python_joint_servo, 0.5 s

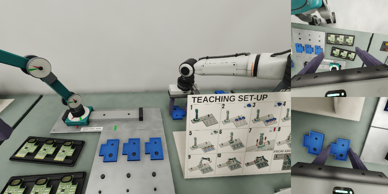R joints 97 47 -117 81 98 -69 46, 526 -326 15, 0 0 -100, 25 97 0, 71. L joints 128 58 -95 113 -61 107 -122, 360 260 309, 0 0 -100, 0 100 0, 128. Torso joints 388. Base. Head -18 41. Camera 150 -25 515, 72 -23 -66, -30 -95 0
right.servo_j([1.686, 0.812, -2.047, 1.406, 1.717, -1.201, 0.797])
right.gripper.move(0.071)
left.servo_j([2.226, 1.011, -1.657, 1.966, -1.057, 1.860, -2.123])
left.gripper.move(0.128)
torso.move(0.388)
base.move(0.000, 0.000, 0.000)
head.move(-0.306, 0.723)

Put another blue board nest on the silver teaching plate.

right.servo_j([1.763, 0.785, -2.051, 1.432, 1.756, -1.255, 0.833])
right.gripper.move(0.061)
left.servo_j([2.227, 1.010, -1.656, 1.963, -1.055, 1.863, -2.125])
torso.move(0.387)
head.move(-0.308, 0.721)
